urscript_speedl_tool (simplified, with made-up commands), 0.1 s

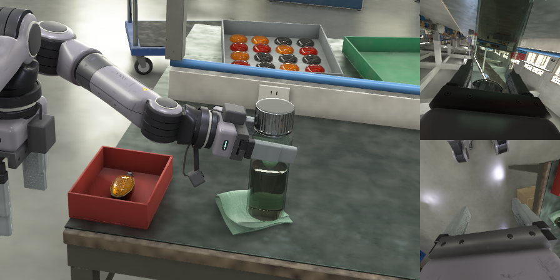R -206 463 720, 0 100 0, 18 0 98, 94. L 153 534 1048, 98 19 10, -10 0 99, 72. Camera 1441, 3 45 89, 100 -6 0

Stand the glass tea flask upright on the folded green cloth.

right: speedl(in_tool([0.000, 0.000, 0.000, 0.00, 0.00, 0.00]), a=5)
right: rq_move(0)
left: speedl(in_tool([0.000, 0.000, 0.000, 0.00, 0.00, 0.00]), a=5)
left: rq_move(7)
